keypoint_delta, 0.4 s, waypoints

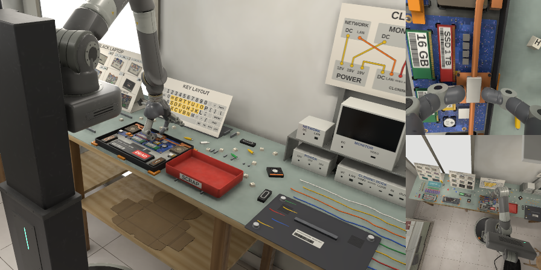R -154 742 1457, 5 100 7, 61 -9 79, 22, tips 0 -24 158, 30 125 157, 0 22 160, -30 125 157. Base. Camera 768, 2 45 89, 100 -6 0

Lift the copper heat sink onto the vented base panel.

R500498500505500507496501495t500504500i500500500m500495500r500500500 B500500500
